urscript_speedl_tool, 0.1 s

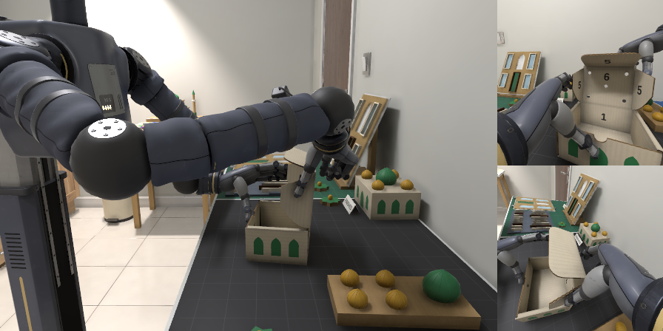R 128 211 702, -25 90 36, 65 -11 75, 94, tips 15 -8 124, 24 101 126, 6 101 125, -10 40 66, -21 39 59. L 53 279 808, 72 52 -47, -69 59 -41, 96, tips 15 30 112, 20 -127 109, 4 -118 119, -12 -118 115, -28 -115 94. Base. Camera 378, 0 24 97, 100 2 0

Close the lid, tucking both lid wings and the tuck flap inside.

speedl(in_tool([0.036, 0.038, 0.018, 0.01, -0.02, -0.06]), a=5) # right
rq_move(9) # right
set_thumb([0.000, 0.000, 0.000]) # right
set_index([0.000, 0.000, 0.000]) # right
set_middle([0.000, 0.000, 0.000]) # right
set_ring([0.000, 0.000, 0.000]) # right
set_little([0.000, 0.000, 0.000]) # right
speedl(in_tool([0.022, 0.014, 0.012, -0.22, 0.30, 0.30]), a=5) # left
rq_move(0) # left
set_thumb([0.001, -0.023, 0.017]) # left
set_index([0.000, 0.000, 0.000]) # left
set_middle([0.000, 0.000, 0.000]) # left
set_ring([0.000, 0.000, 0.000]) # left
set_little([0.000, 0.000, 0.000]) # left
set_base([0.000, 0.000, 0.00])
